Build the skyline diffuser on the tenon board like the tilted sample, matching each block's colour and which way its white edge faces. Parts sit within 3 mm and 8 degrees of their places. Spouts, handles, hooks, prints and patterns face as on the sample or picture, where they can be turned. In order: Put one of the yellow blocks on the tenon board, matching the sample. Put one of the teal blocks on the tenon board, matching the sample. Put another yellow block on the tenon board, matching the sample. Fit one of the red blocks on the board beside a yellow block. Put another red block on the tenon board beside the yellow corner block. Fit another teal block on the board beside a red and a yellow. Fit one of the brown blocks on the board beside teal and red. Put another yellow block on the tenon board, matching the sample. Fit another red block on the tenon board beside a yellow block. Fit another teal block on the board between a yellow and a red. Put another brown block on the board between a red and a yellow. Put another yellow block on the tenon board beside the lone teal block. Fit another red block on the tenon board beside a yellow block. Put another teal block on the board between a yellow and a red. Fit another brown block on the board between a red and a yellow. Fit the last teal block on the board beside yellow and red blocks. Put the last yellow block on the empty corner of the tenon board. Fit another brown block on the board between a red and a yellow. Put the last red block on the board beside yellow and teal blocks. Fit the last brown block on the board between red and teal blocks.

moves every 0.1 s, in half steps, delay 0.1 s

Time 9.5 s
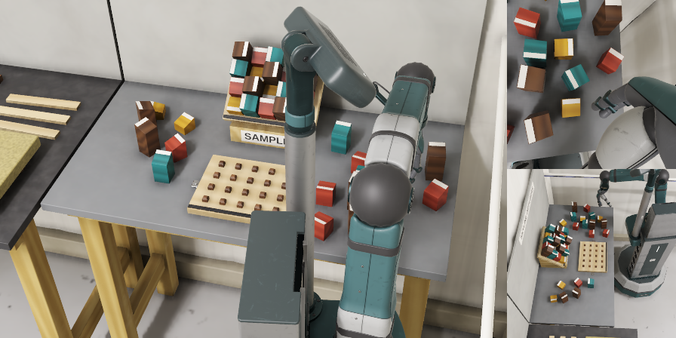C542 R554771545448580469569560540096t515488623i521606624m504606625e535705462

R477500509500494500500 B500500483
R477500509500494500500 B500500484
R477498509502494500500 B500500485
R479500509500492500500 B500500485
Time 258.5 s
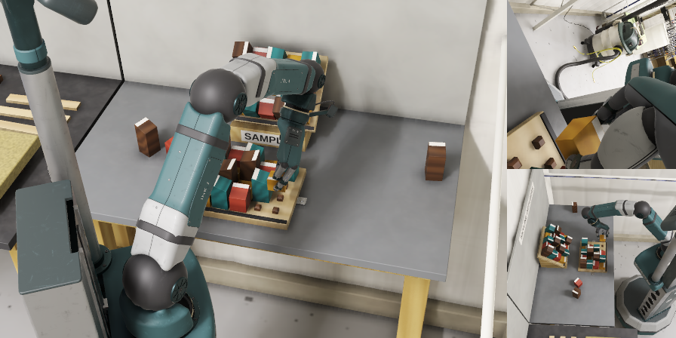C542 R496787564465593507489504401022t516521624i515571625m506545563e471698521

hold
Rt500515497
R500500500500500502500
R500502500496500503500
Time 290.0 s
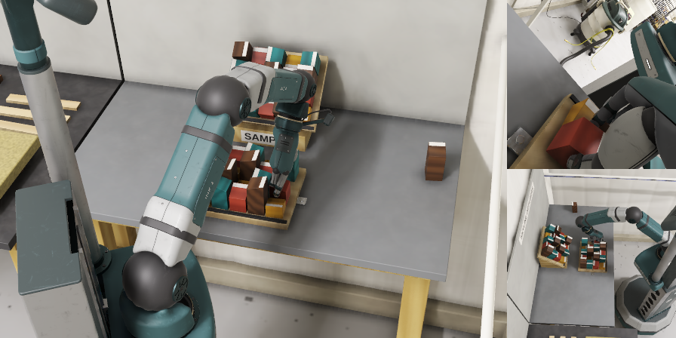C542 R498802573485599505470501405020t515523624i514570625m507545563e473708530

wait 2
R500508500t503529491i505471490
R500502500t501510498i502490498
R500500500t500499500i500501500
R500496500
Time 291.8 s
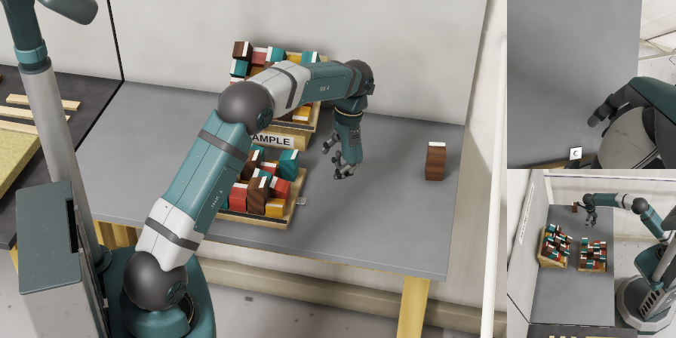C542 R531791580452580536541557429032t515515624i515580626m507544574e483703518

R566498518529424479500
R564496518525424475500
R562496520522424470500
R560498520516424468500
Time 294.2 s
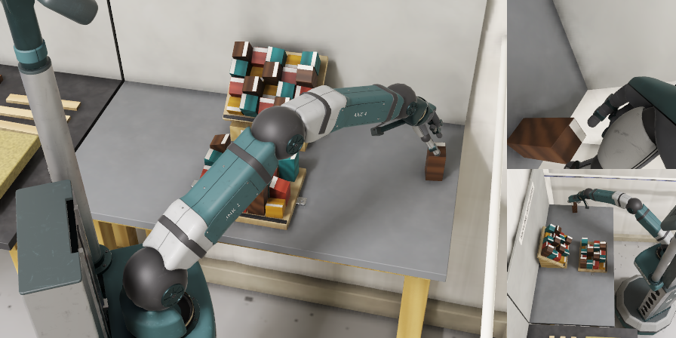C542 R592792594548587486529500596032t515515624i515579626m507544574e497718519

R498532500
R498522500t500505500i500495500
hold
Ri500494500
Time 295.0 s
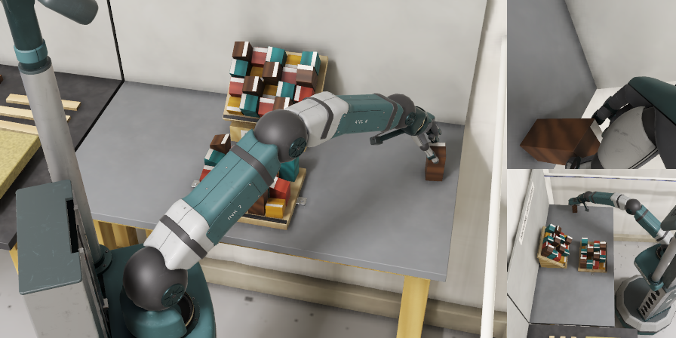C542 R592798594547587486529500596023t515519624i515572626m507544574e498721520

Rm500500497
R500500500500502502500t500506499i500495499m500500497
R502500500503508508500m500500497
R504500499506518517500m500500497
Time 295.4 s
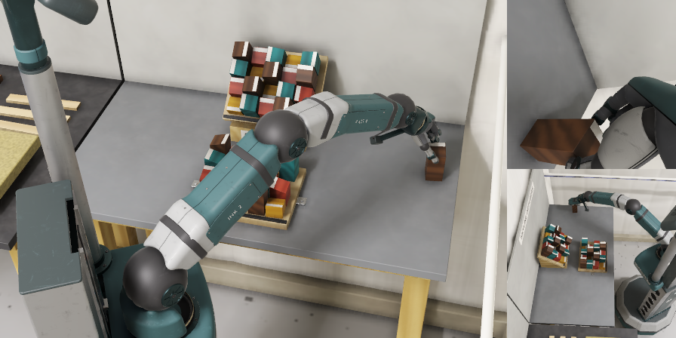C542 R592798594546587485530500595023t515520624i515572625m507544571e498721520

R506498499511528526500i501495499
R506498499512534530500
R506498499515536528500
R506498499517538526500
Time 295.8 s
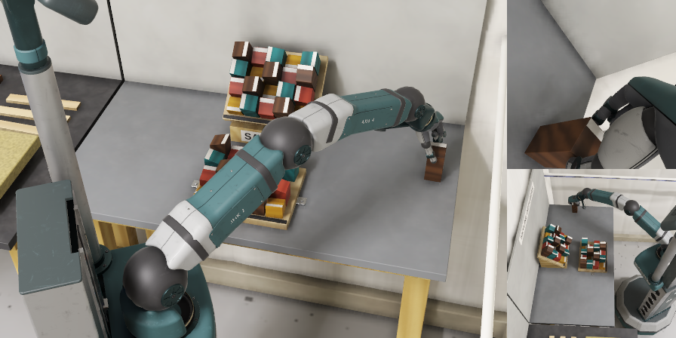C542 R592798594526595485549500587023t515520624i515571625m507544569e501726520

R506498497519540525500
R506500497519540523500
R504500497516534518500
R502500498512526514500
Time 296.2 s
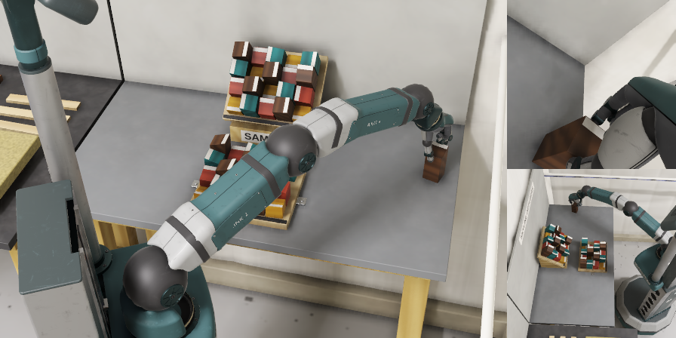C542 R593798594506600494571500570023t515520624i515571625m507544569e503731520

R502500498507514507500
hold
hold
hold
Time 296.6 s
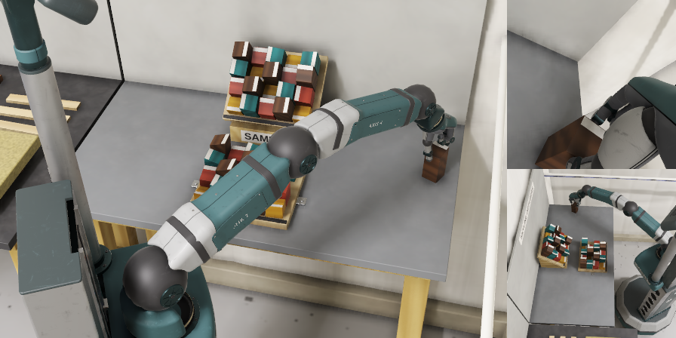C542 R593798594501600498577501564023t515520624i515571625m507544569e503732520

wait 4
Rt502509499i501492499
R498496500t502515497i501487497m500500498
R490482499t502517497i502484497m500500497
R476466497500498500500i502484496
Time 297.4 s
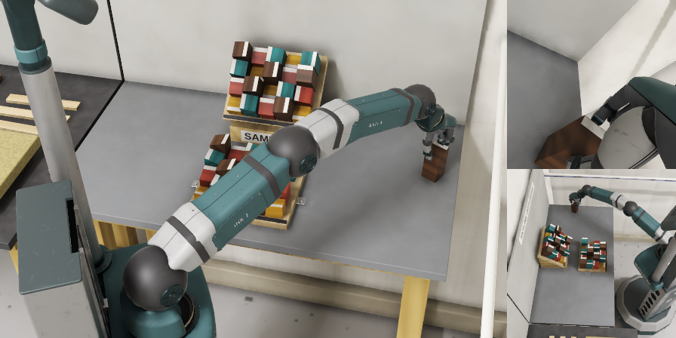C542 R593798594501600498577501564022t515520624i515571625m507544568e503731520

R440456493500494500500m500500497
R406454490500492500500
R386458490500488500500m500501498
R383464487498486500500
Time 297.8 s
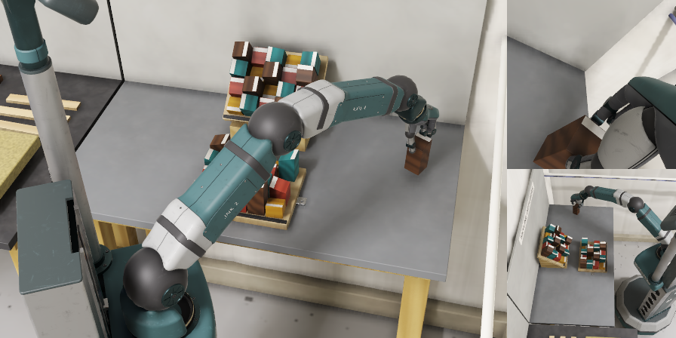C542 R579789592502600498574500567021t516521624i515571625m507544564e496715517

R382468489498486500500
R380468489498484500500
R380468489498484500500
R380466489498484500500
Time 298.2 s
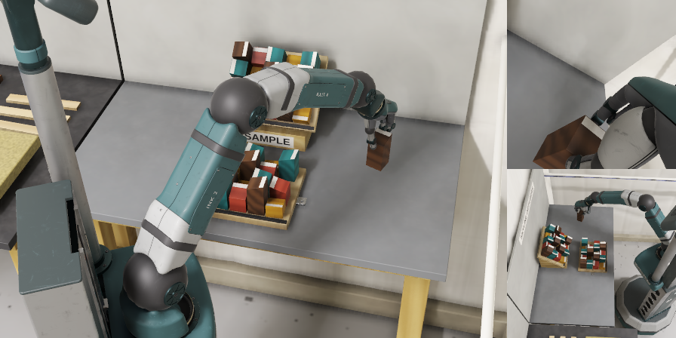C542 R554782590504600497566499575022t516521624i515571625m507545564e481696511

R380466491498482500500
R378468491496482500500
R378468491496480501500
R380468491498480502500
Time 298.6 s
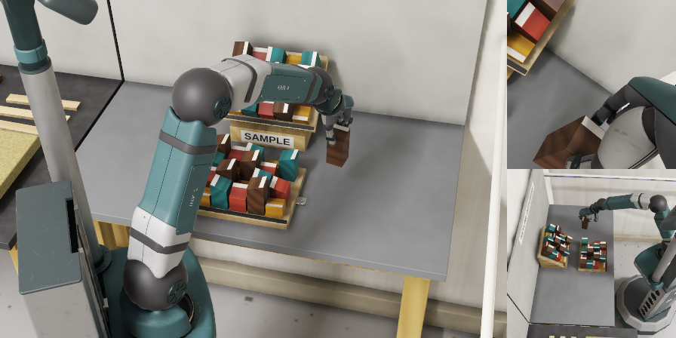C542 R530775587505600497556499583022t516521624i515571625m507545564e466685502

R380472493498480500500
R384482494498480500500
R412498495498484500500
R446512499498490502500
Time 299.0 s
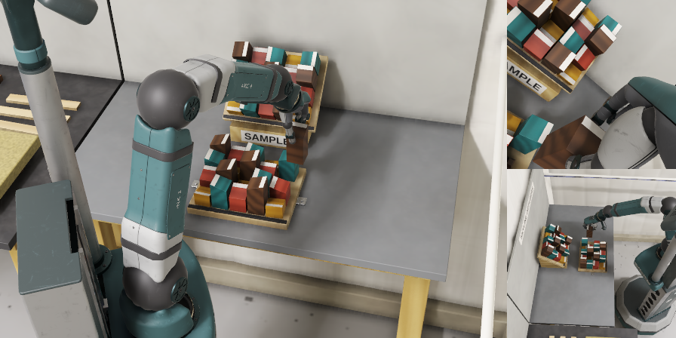C542 R507771584507600497544500590022t516521624i515571625m507545564e454678493

R473514503
hold
hold
Rt500516496m500500499
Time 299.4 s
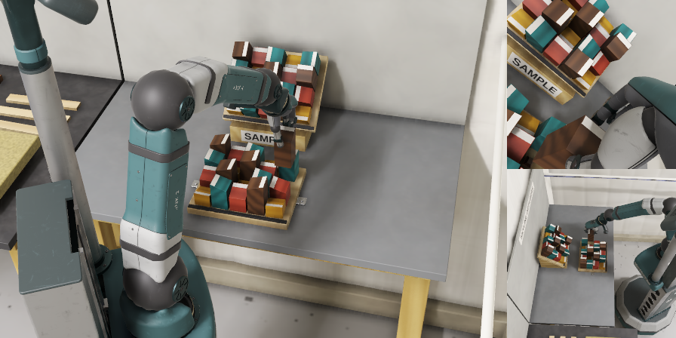C542 R502773584506600496542501591022t516521624i515571625m507545564e451678491

hold
hold
R498506500500496498500
R496514501499492496500
R496522501
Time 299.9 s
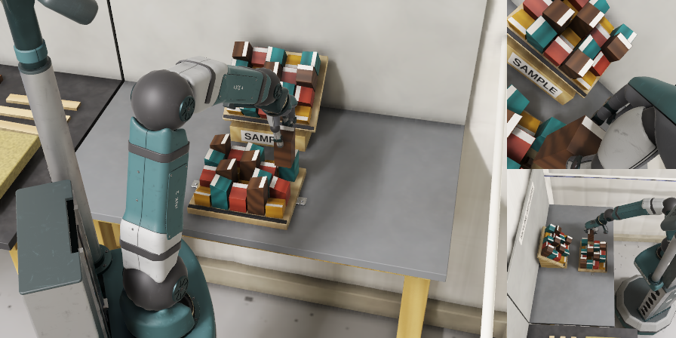C542 R502773584507600496541501591022t515521624i515571625m507545563e452678491

R498526500
R500536500
R500548500
R498556500
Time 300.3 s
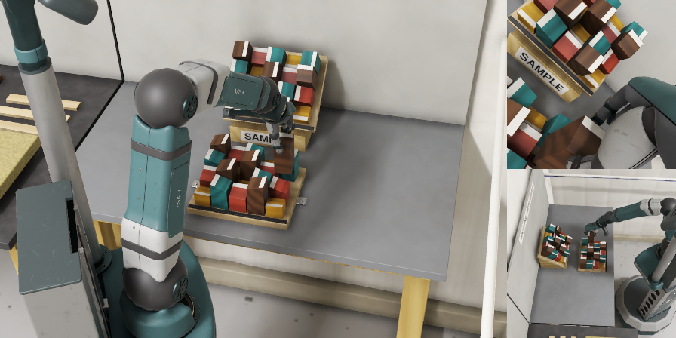C542 R501779585508600496539501592022t515521624i515571625m507545563e453679494

R498552500
R498540500
R500526500
R500516500
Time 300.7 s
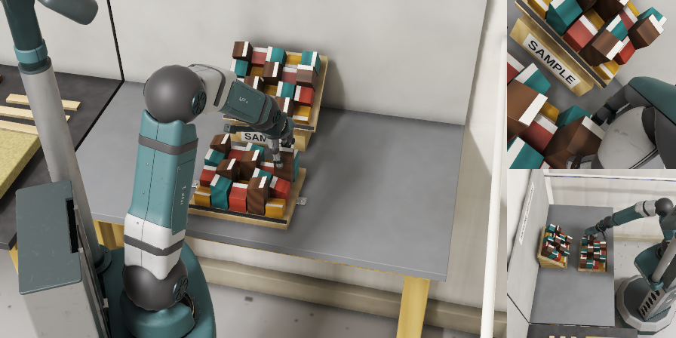C542 R501790585508600496539501592022t515521624i515571625m507545563e456681499

R500510498
hold
hold
R500504500
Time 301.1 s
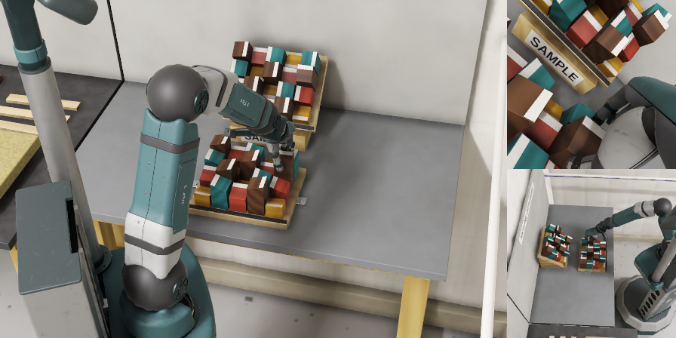C542 R501792585508600496539501592022t515521624i515571625m507545563e456681500

hold
Rt501512498i502488498
R500502500t500504499i500496499
Rt500499500i500501500
R500500500t500497500i500503500
R500496500t500495500i500505500
R500482500t500494500i500507500m500499505
R502468502502502500500t500497500i500505500m500498507
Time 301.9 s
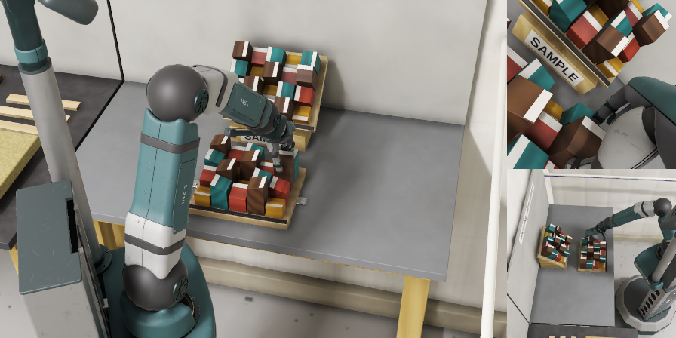C542 R501791585508600496539501592028t515517624i515575625m507545563e456681500

R507460509512510501500m500498508
R516460518520516502500m499500506
R518480520520518502500m499501504
R516500520518514502500m500501503
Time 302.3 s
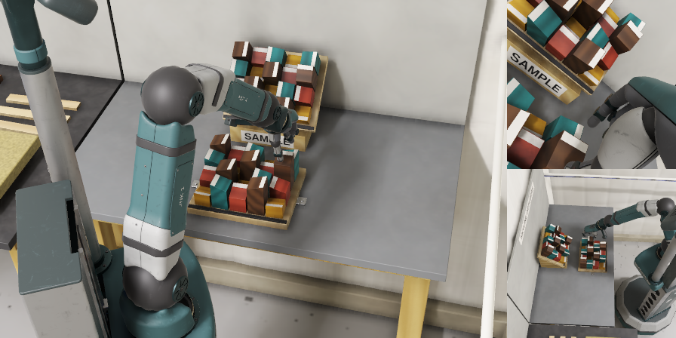C542 R503783588507600505546493589031t515515624i515579625m506543572e455680497

R509514511510508501500
R503516504m500500501
R502518500
R502518498
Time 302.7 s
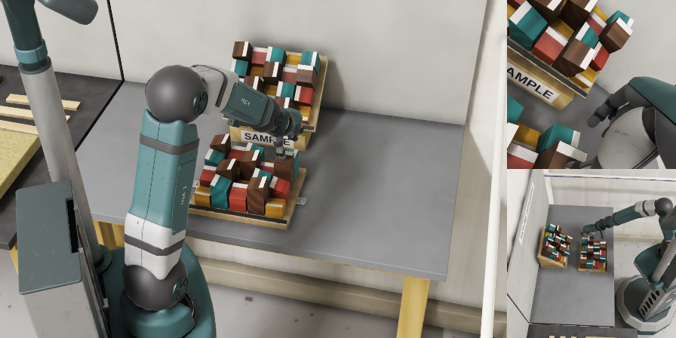C542 R505786590506599510550488586031t515515624i515579625m506543574e456681499

R500520496
R500526496t500500501
R500530498t500499501
R500532498
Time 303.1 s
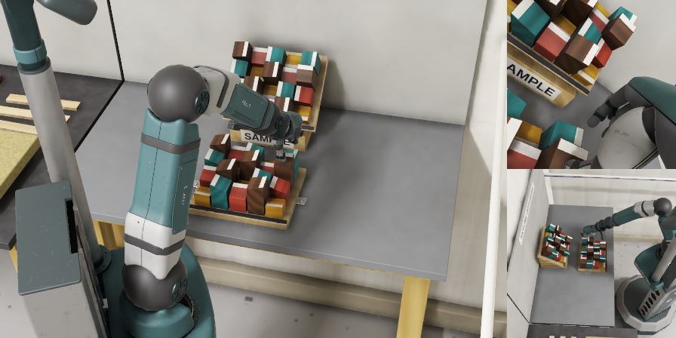C542 R505788590506599510550488586030t515516624i515579625m506543574e457681500

R500528498
hold
R502512500
R504498500t502498501
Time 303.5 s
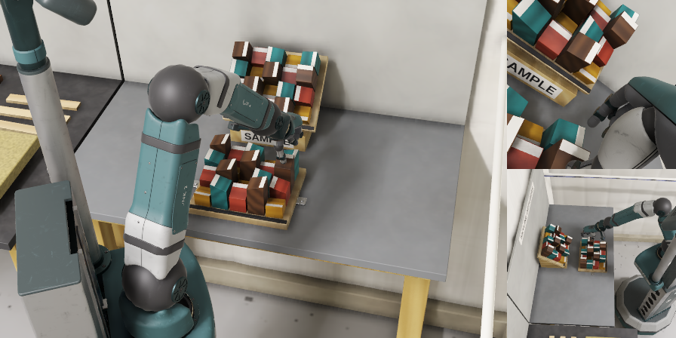C542 R504788589505599509550490586029t514516624i515579625m506543574e457682501

R504494502t502497501
Rt502498501
Rt500501500
hold
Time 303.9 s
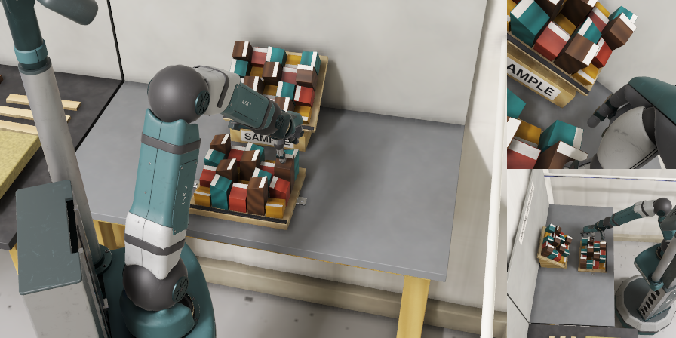C542 R505788590506599510550489586032t516514625i515579625m506543574e457681500

R500496498t499498499i500503500
R505480495500502500500
R514462484498506502500
R542460453496514503500t500499500
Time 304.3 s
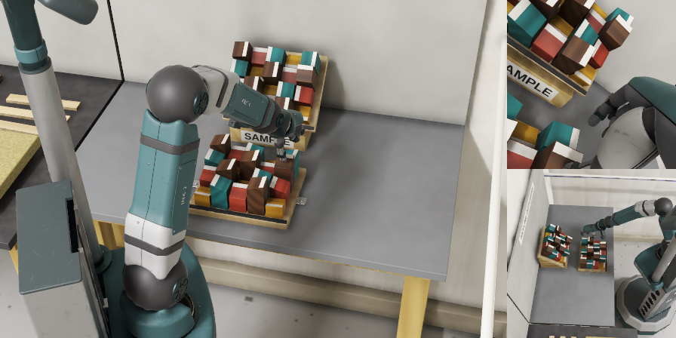C542 R506785589506599510551489585035t515512624i515581625m506543574e456681499

R568468420491522505500
R585478402489528509500
R587486402489528509500
R570492420491522505500
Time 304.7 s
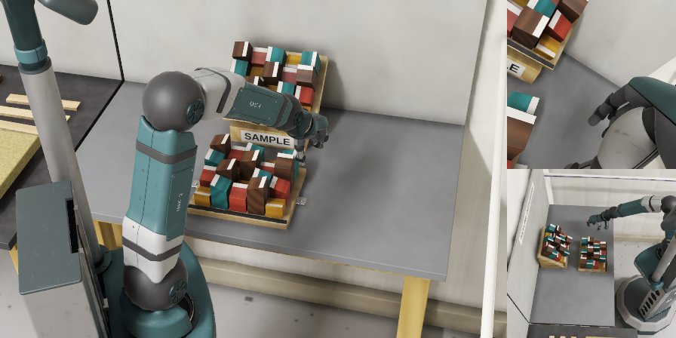C542 R517779576503600505562495578035t515512624i515582625m506543574e456678491

R549494444494514503500
R526496469496508501500
R512500487
hold
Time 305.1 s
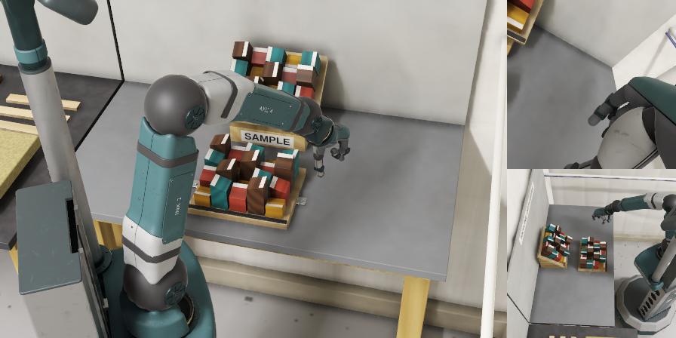C542 R527778564500600500571500570035t515512624i515582625m506543574e457678488

hold
hold
hold
hold
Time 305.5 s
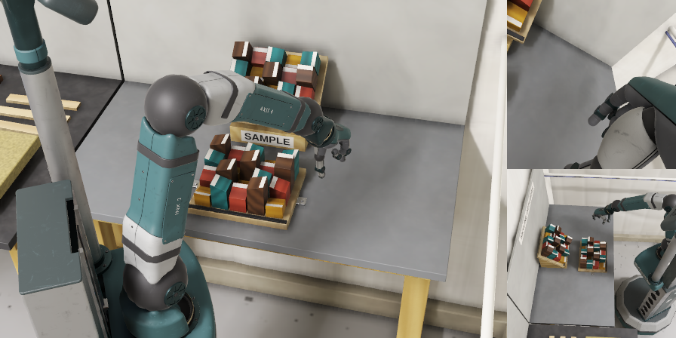C542 R527778563500600500571500570035t515512624i515582625m506543574e457678488

hold
hold
hold
hold
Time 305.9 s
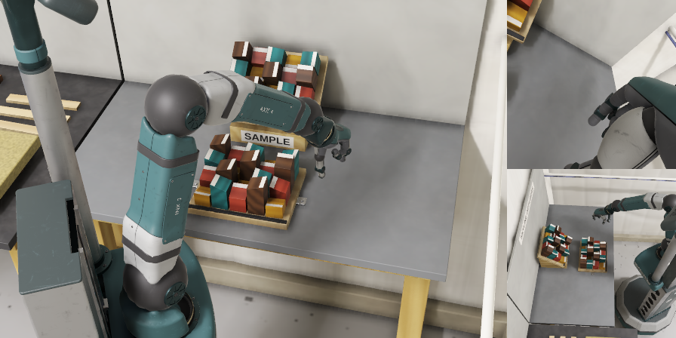C542 R527778563500600500571500570035t515512624i515582625m506543574e457678488

done
